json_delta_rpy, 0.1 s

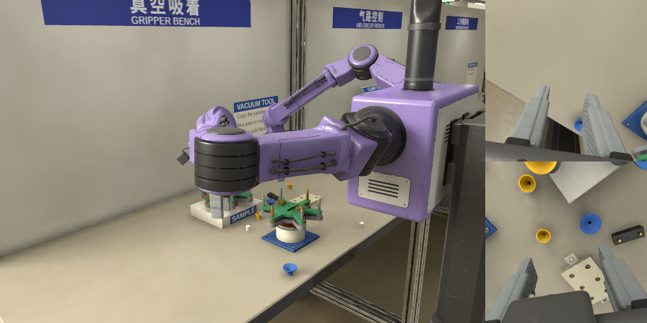R 552 -133 137, 0 0 -100, 88 -48 -1, 70. L 389 302 197, 0 0 -100, 39 -92 0, 37. Base. Camera -254 926 585, 64 -71 -29, -75 -67 -3

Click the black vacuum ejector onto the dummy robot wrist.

{"right": {"position": {"x": 13.6, "y": -14.9, "z": -11.0}, "rotation": {"roll": 0.0, "pitch": 0.0, "yaw": 1.3}}}
